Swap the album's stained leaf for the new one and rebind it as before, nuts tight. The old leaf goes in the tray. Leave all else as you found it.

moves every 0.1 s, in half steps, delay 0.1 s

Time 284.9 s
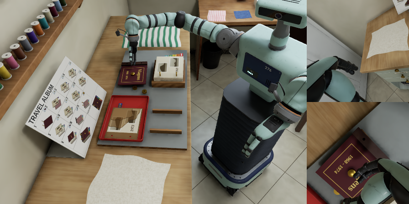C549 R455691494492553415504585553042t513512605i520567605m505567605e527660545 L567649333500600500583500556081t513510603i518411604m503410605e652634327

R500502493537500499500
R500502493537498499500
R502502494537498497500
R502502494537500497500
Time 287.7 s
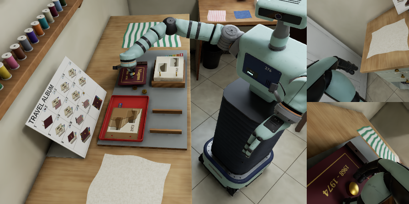C549 R454709492500600500504500600042t513512604i520567605m505567605e512650512 L567649333500600500583500556081t513510603i518411604m503410605e652635327

Rt500503500i500498500m500498500
Rt500506500i500495500m500495500
hold
Rt500505500i500495500m500495500
Rt500505500i500495500m500495500
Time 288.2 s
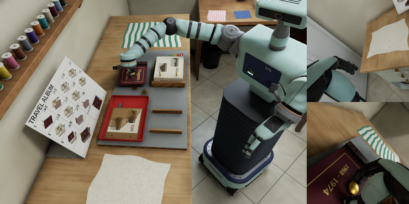C549 R454709491500600500503500600034t513516605i520562605m505562605e512650512 L567649333500600500583500556081t513510603i518411604m503410605e652635327

Ri500495500m500495500
Rt500505500i500495500m500495500
Rt500505500i500495500m500495500
Rt500506500i500495500m500495500
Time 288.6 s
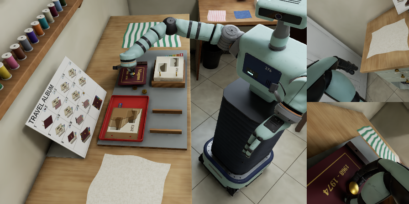C549 R454709491500600500503500600025t513519605i520556605m505556605e512650512 L567649333500600500583500556081t513510603i518411604m503410605e652635327

Rt500506500i500494500m500495500
Rt500506500i499500500m500501500
R502500501
Rt500509497i499495498m500496498
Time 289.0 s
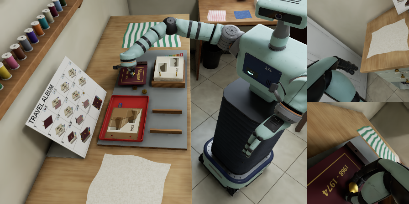C549 R454709491500600500503500600020t513522605i520555606m505555606e512650512 L567649333500600500583500556081t513510603i518411604m503410605e652635327

Rt501516495i499489497m500491497
Rt502521492i498486496m499488496
R502496501
R503494500504500501500
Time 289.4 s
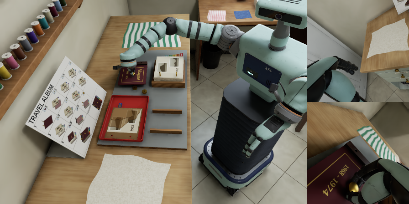C549 R454709492500600500504500600016t513524605i520552606m505553605e512650512 L567649333500600500583500556081t513510603i518411604m503410605e652635327

R503490500507500500500t502521493i498489496m500491496
R503486500507500500500e498486479
R503482500
R504478501
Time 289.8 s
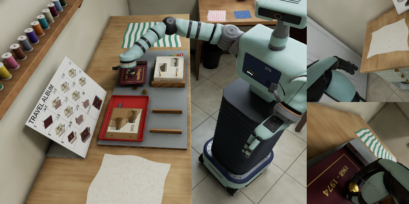C549 R454708491500600504504496600016t512524605i520552606m505553605e512648510 L567649333500600500583500556081t513510603i518411604m503410605e652634327

R504476501
R503472500
R502456501
R502442501
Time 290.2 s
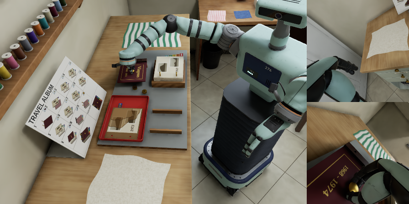C549 R454703491500600504503496600016t512524605i520552606m505553605e512645510 L567649333500600500583500556081t513510603i518411604m503410605e652634327

R504452501e504474488
R504472501e502482487
R503484500
R502488501
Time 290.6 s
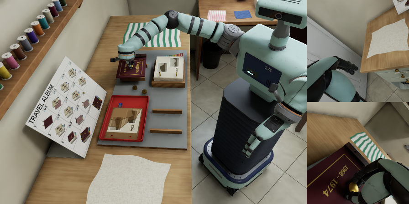C549 R454695491500600504503496600016t512524605i520552606m505553605e513640509 L567649333500600500583500556081t513510603i518411604m503410605e652634327

hold
hold
hold
hold
R513480499
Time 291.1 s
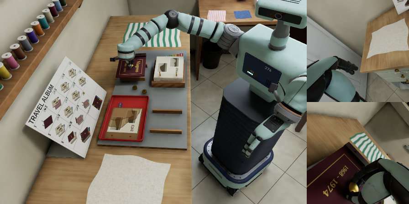C549 R454694492500600504503496600016t512524605i520552606m505553605e514639509 L567649333500600500583500556081t513510603i518411604m503410605e652634327

R526464499
R549462500499512502500e514468515
R570466501499524502500e519462518
R582478502500530500500e519468521
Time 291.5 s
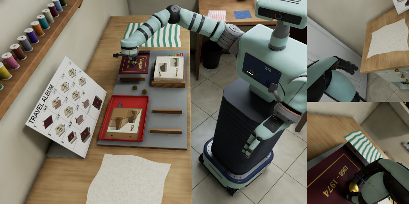C549 R461688491499600504510496599016t512524605i520552606m505553605e516634512 L567649333500600500583500556081t513510603i518411604m503410605e652634327

R585488504501534498500e515480523
R581492503501538498500e515486523
R574494503500538497500e513488519
R561496504500538497500e510494514
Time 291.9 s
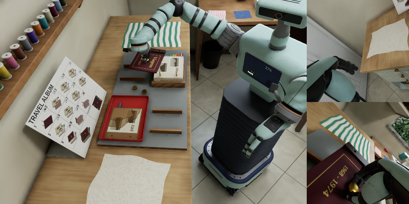C549 R479686492499600504535497594016t512524605i520552606m505553605e521629519 L567649333500600500583500556081t513510603i518411604m503410605e652634327

R547494504501538498500
R531496505501536498500
R521496505500536497500
R517496504500538497500
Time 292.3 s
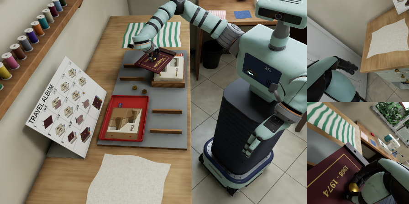C549 R488686493501600504562497578016t512524605i520552606m505553605e523629524 L567649333500600500583500556081t513510603i518411604m503410605e652635327

R514496505500536500500
R514496505500536500500e499504504
R514496505501536498500
R514496505500536500500
